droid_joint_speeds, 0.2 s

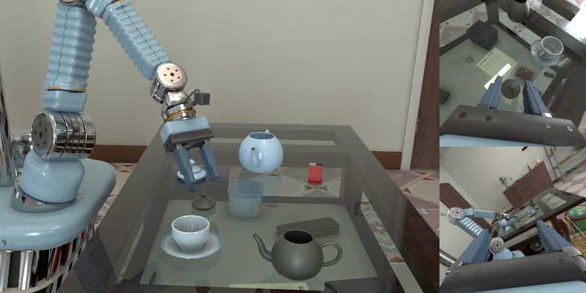R joints 11 3 5 109 63 93 92, 395 -111 305, -10 99 -7, 91 7 -42, 94. L joints 47 -25 -23 140 48 16 93, 228 546 64, 57 38 -73, 55 -84 -1, 44. Torso joints 153. Camera 1102 623 419, -95 -5 -31, -5 100 1

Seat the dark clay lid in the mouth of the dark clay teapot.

[0.00, 0.00, 0.00, 0.00, 0.00, 0.00, 0.00, 0.00, -0.64, 0.14, -0.51, 0.04, 0.39, -0.31, -0.45, 0.54, 0.000]
